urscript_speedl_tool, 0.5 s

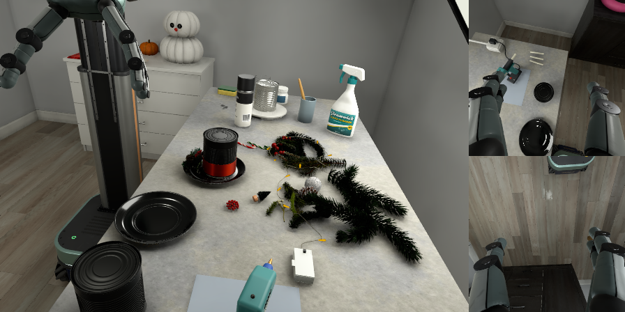R -825 285 683, 0 100 0, 99 0 -14, 126, tips 0 -75 146, 12 74 147, -12 74 147. L -176 109 359, 3 77 -64, -100 0 -4, 126, tips 0 75 145, 12 -74 147, -12 -74 147. Camera 505, 3 48 88, 100 -7 0

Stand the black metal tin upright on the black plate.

speedl(in_tool([0.000, 0.001, 0.106, 0.00, 0.00, 0.00]), a=5) # right
rq_move(0) # right
set_thumb([0.000, 0.000, 0.000]) # right
set_index([0.000, 0.000, 0.000]) # right
set_middle([0.000, 0.000, 0.000]) # right
speedl(in_tool([-0.067, 0.000, 0.080, 0.00, 0.00, 0.00]), a=5) # left
rq_move(0) # left
set_thumb([0.000, 0.000, 0.000]) # left
set_index([0.000, 0.000, 0.000]) # left
set_middle([0.000, 0.000, 0.000]) # left
